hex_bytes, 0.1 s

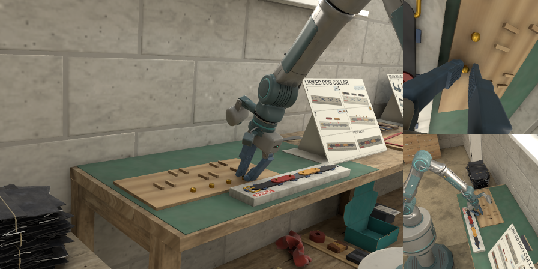R 137 339 1036, -23 94 25, -63 -34 70, 16. Camera 1185, 2 23 97, 100 -8 0

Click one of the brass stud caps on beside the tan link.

8017F9816800800800D22
